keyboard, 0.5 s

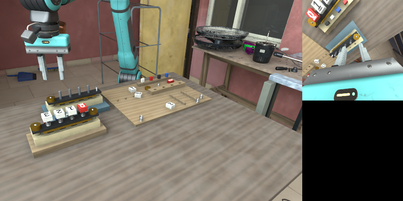R -284 258 625, 0 100 0, -99 0 -14, 37. Camera 402, 2 47 88, 100 -5 0

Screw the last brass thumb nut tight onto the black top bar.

> d78 w60 q50
